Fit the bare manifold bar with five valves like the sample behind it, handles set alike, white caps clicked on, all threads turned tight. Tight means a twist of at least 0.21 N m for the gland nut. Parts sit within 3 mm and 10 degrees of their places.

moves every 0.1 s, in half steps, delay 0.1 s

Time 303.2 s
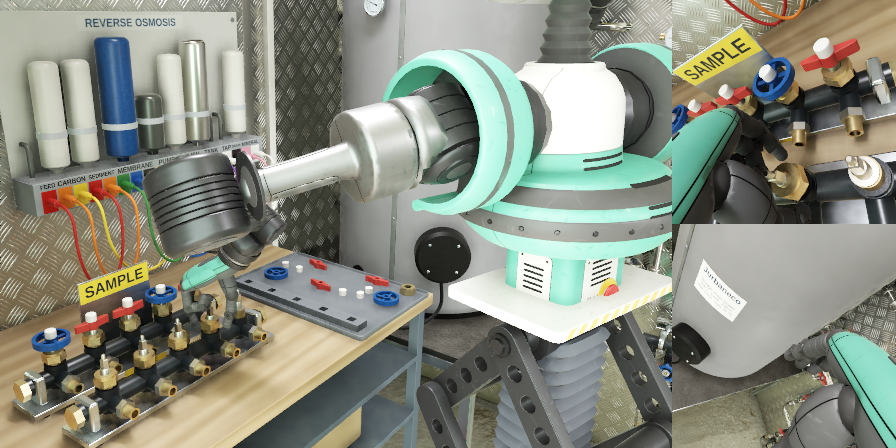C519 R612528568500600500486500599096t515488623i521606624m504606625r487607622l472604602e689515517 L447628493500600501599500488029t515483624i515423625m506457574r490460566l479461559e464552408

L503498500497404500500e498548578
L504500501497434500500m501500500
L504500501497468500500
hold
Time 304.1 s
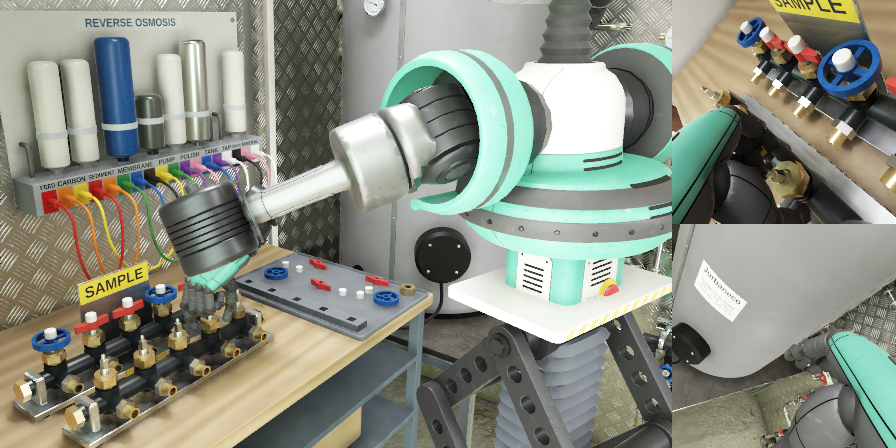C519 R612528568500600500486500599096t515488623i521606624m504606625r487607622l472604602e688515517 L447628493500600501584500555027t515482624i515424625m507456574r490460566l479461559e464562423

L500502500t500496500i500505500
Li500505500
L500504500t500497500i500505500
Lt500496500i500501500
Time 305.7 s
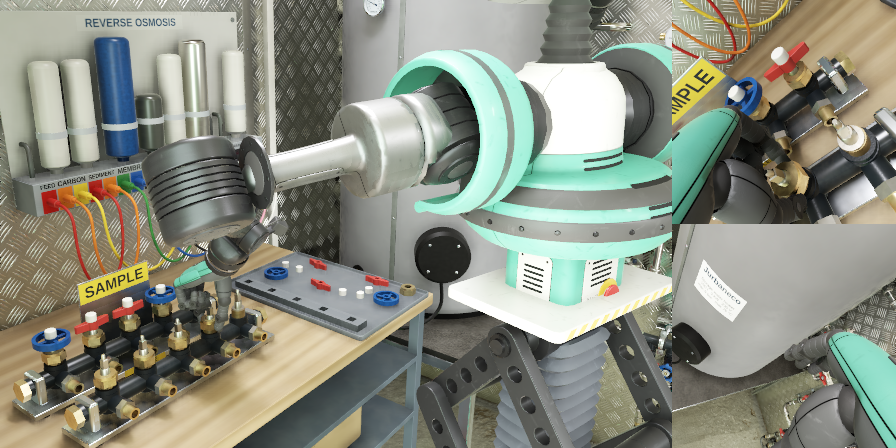C519 R612528568500600500486500599096t515488623i521606624m504606625r487607622l472604602e688515517 L447629493500600499574500433014t516474624i515433625m506456566r491460559l479460553e467545400

L500502500501578499500i503520494l500499498
L500502500501568499500m500499498r499499498
L500502500501562499500
L500502500500560497500
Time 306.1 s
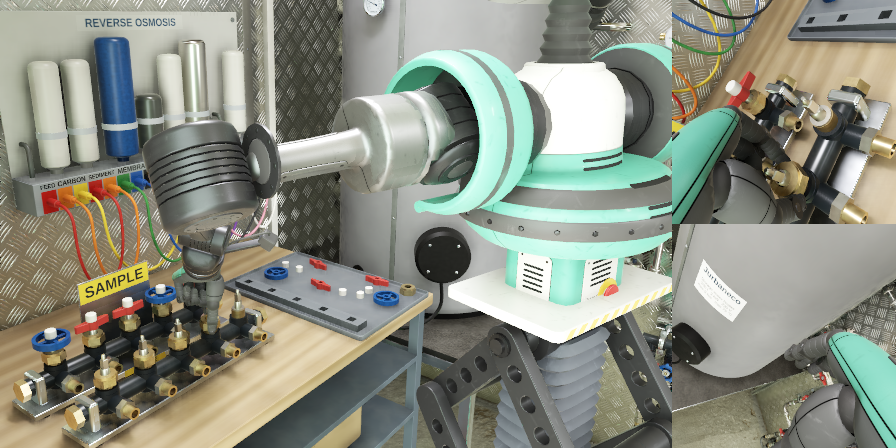C519 R612528568500600500486500599096t515488623i521606624m504606625r487607622l472604602e688515517 L447629493499600500529500404014t515474624i515433625m506455563r490459557l478459551e468540396

L500502500499560499500r500498499l500499500
L501502501499562499500
L501500501500572500500
L501500501500586497500
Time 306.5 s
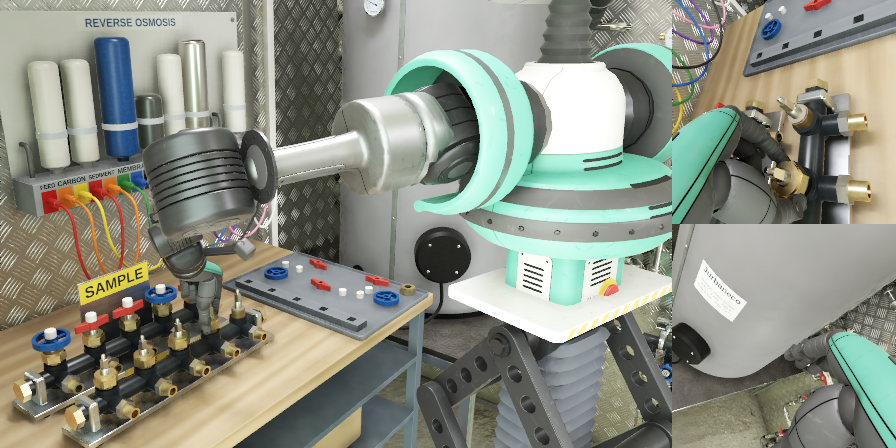C519 R612528568500600500486500599096t515488623i521606624m504606625r487607622l472604602e689515517 L447629492499600499487499401015t516473624i515433625m506455563r490457556l478458551e467542398

L501500501500600497500e480540556
L501500501500612497500
L501500501500622500500
L501500501500626500500e482544605
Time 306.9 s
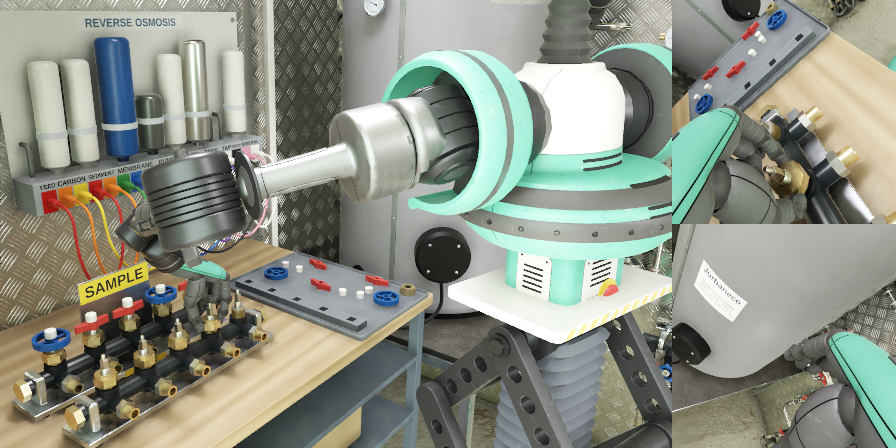C519 R612528568500600500486500599096t515488623i521606624m504606625r487607622l472604602e688515517 L447629492500600500426500433015t516474624i515433625m506455563r490457556l478458551e464550408

L501500501499626501500
L501500501497626500500
L501500501497626500500e498512595
L501500501497626500500
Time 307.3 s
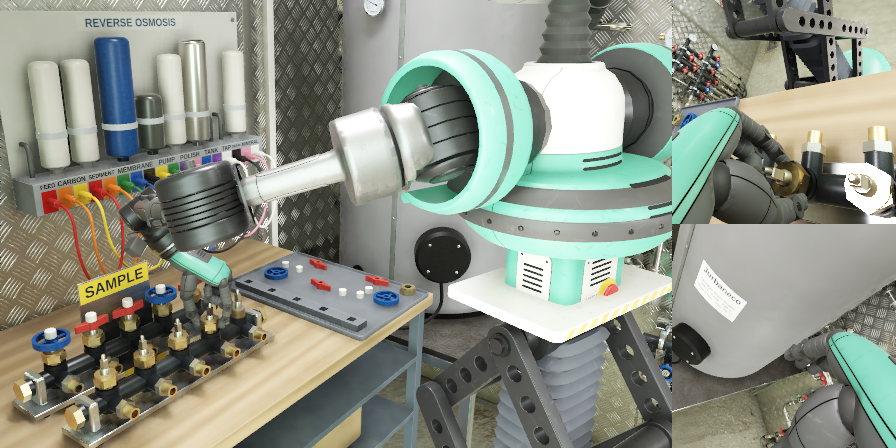C519 R612528568500600500486500599096t515488623i521606624m504606625r487607622l472604602e688515517 L447629492500600501401500515015t517474624i515433625m506455563r490457556l478458551e461557428

L500500500499622501500
L500500500499606501500
L500500500499584501500
L500500500499548501500
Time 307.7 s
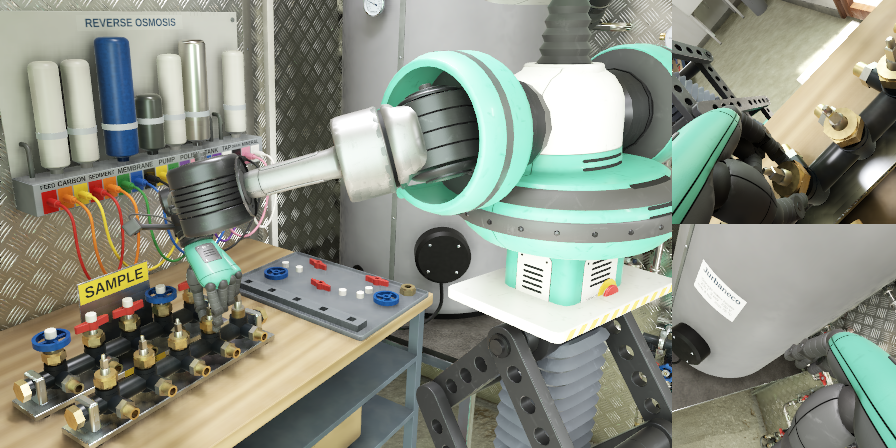C519 R612528568500600500486500599096t515488623i521606624m504606625r487607622l472604602e688515517 L447629492501600500440500580015t517474624i516433625m506455562r490457556l478458551e461557440

L500500500500520503500
Lt498482495i502518495
Lt498486496i502514496
Lt498490498i501510498
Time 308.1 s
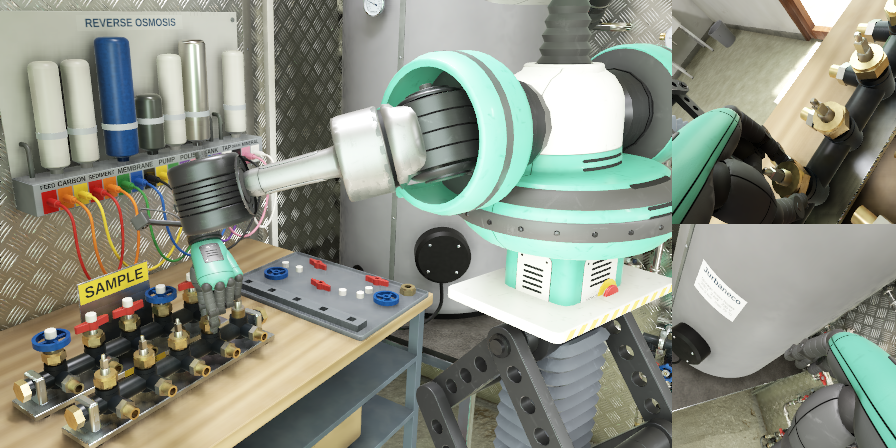C519 R612528568500600500486500599096t515488623i521606624m504606625r487607622l472604602e688515517 L447629492500600500453500588015t517474624i515433625m506455562r490457556l478458551e461557441

Lt500497499i501503499
Lt501500500i501500500
Lt500501500i500499500
Lt500502500i500499500
Lt500502500i500498500
Lt499506500i500494500m500501502r500501502l500501501
Lt499507500i500492500m500501506r500502504l500502503
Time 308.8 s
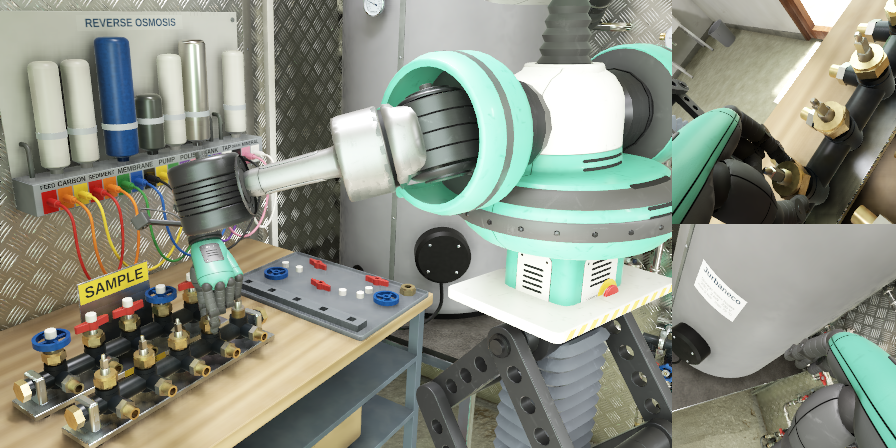C519 R612528568500600500486500599096t515488623i521606624m504606625r487607622l472604602e688515517 L447629492500600500453500588019t517477624i515430626m506455563r490457556l478458551e461557441

Lt499506500m500501507r500501503l501502506
Lt499503500r500501506l500501504
Lm500501507l500500503
Lm500501507r500501505
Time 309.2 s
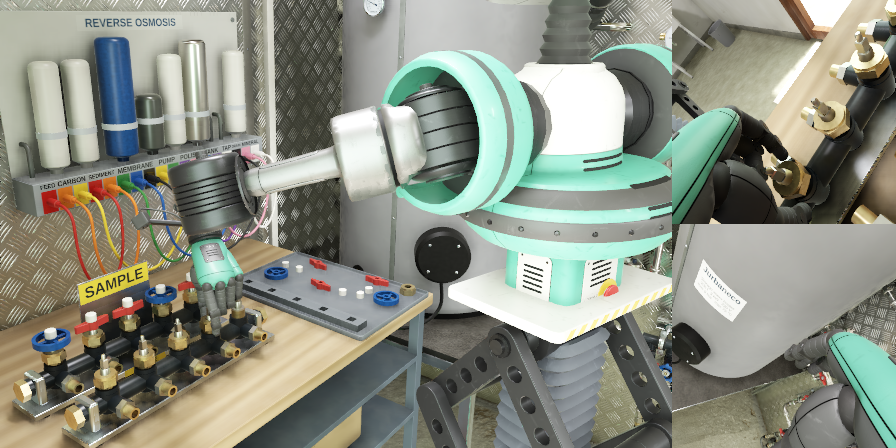C519 R612528568500600500486500599096t515488623i521606624m504606625r487607622l472604602e688515517 L447629493500600500453500588029t516483624i515422626m506456569r490459561l478460556e461557441

Lm500499507r500500502l501500502
Lm500498506r500500502
L499500499
Ll500501501
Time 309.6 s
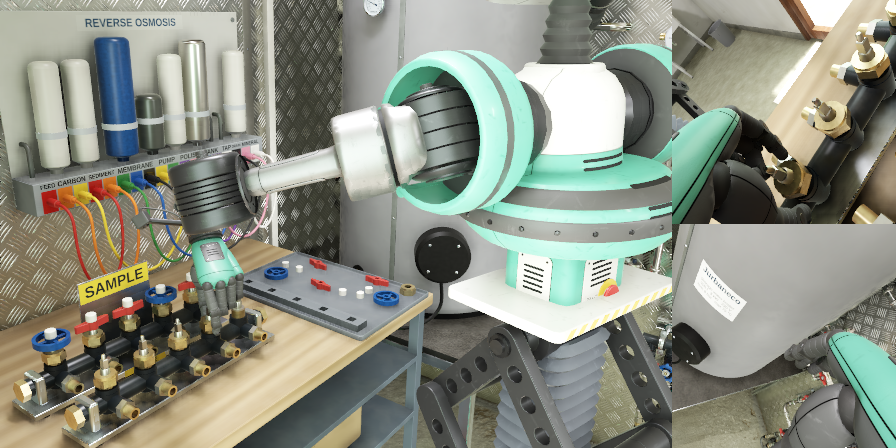C519 R612528568500600500486500599096t515488623i521606624m504606625r487607622l472604602e688515517 L448629493500600500453500588030t516484624i515422626m506457576r490460565l479460558e461557441

L499498499500492500500m500499502
L501496501500464500500m500499500e499496499
L501496501500434500500
L500498503500404500500m500501497
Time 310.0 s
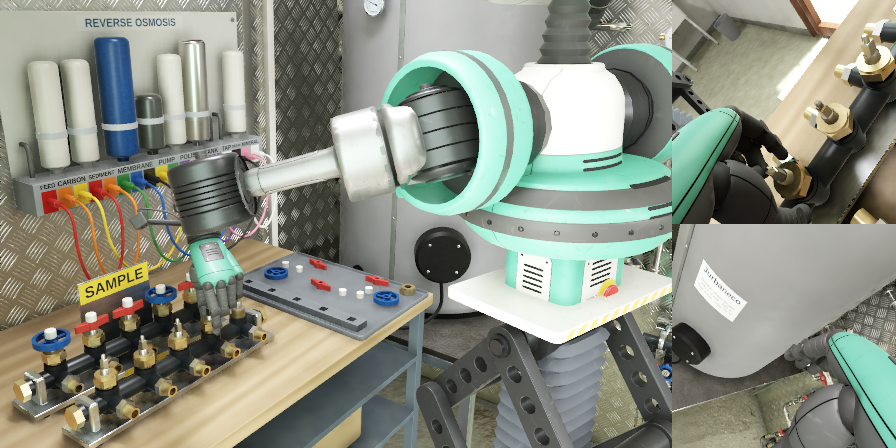C519 R612528568500600500486500599096t515488623i521606624m504606625r487607622l472604602e688515517 L448629493500600500445500583030t516484624i516422626m506455579r490460566l478461559e461557441

L500500500501386499500m500501496
L500500500501378499500
L499498499500376500500e499488417
L500498500501376501500
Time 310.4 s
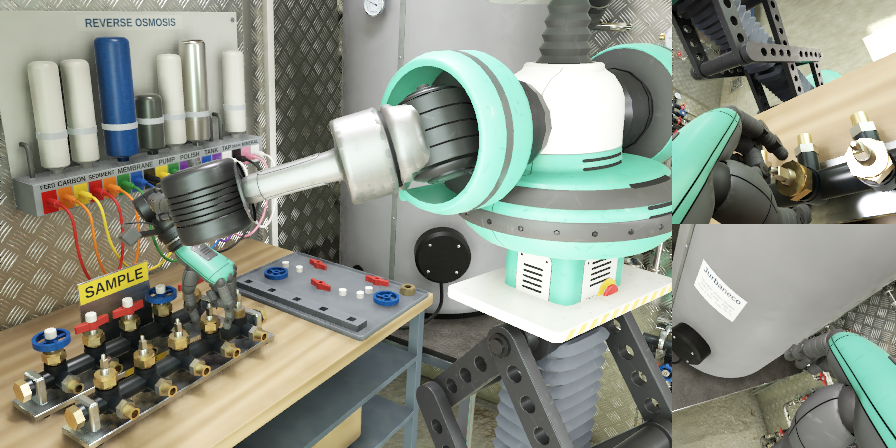C519 R612528568500600500486500599096t515488623i521606624m504606625r487607622l472604602e688515517 L448629493500600500406500534030t516484624i516422626m506456576r490460566l478461559e461558433

L501498499503376500500
L501500499503376500500
L499500499503376500500
L500500500501382501500
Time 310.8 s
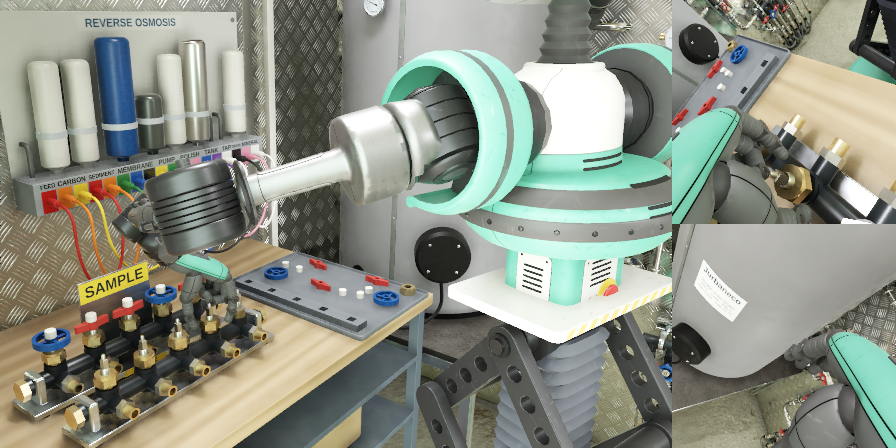C519 R612528568500600500486500599096t515488623i521606624m504606625r487607622l472604602e688515517 L447629493500600499419499441030t516484624i516422626m506456575r490460566l478461559e463552413

L501498499501390501500
L503500500501408501500
L503500500503424500500
L503500500503434500500
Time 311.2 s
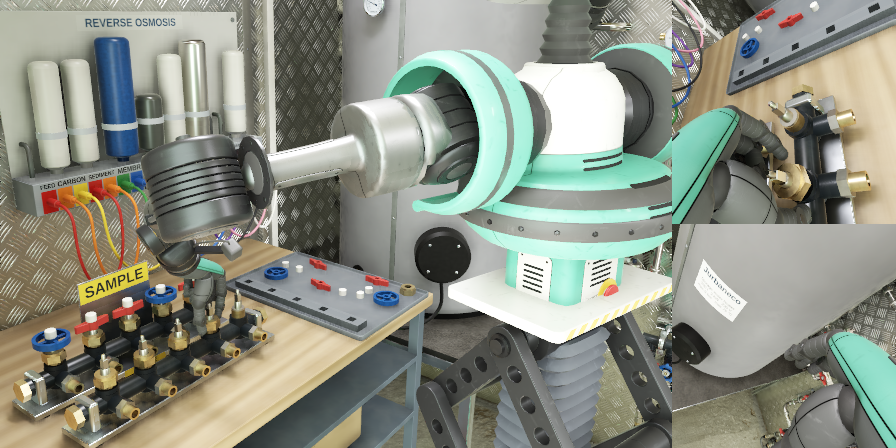C519 R612528568500600500486500599096t515488623i521606624m504606625r487607622l472604602e688515517 L447629493500600499482499402030t516484624i516422626m506456575r490460566l478461559e467543400

L503498500501438501500
L501498501500440500500
L501500501500438500500
L500502500500436500500m500501500
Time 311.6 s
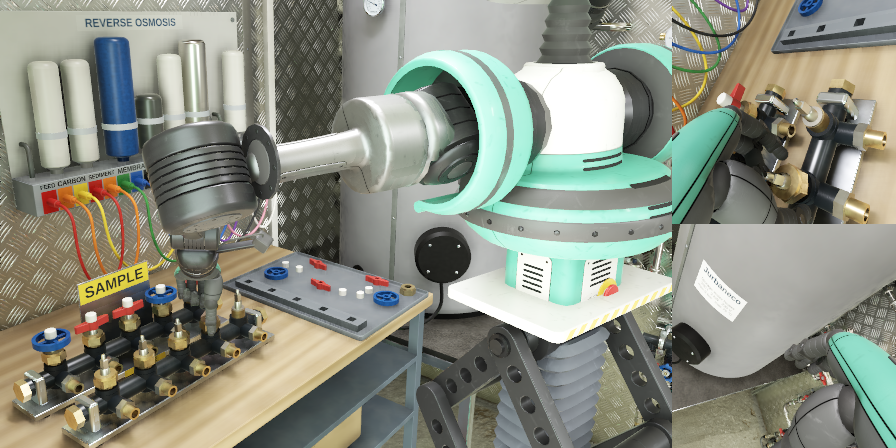C519 R612528568500600500486500599096t515488623i521606624m504606625r487607622l472604602e688515517 L448628493500600500526500403030t516484624i516422626m506456575r490460566l478461559e468540396

L500500500500424500500m500501500
L500500500500410500500
L500500500500396503500
L501502499500386503500m500501499e480552559
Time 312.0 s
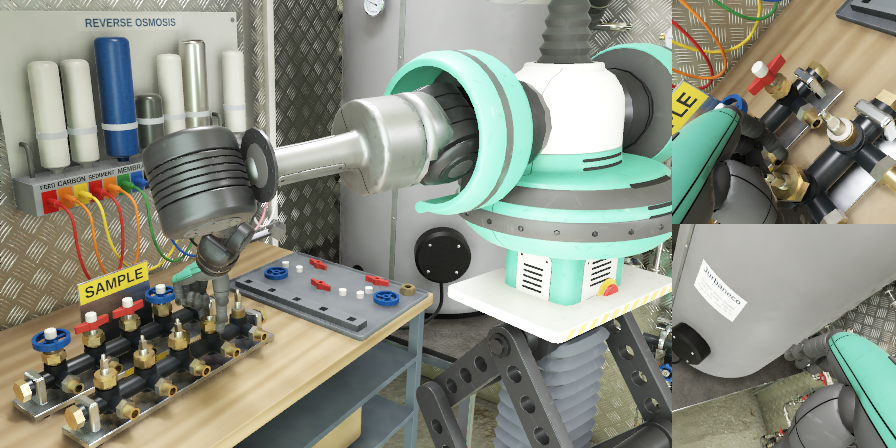C519 R612528568500600500486500599096t515488623i521606624m504606625r487607622l472604602e688515517 L447628493501600500570499429030t516484624i516422626m506456575r490460566l478461559e467543398

L501502499499378501500
L501500501499376501500
L503500500497382500500
L504500501497398500500
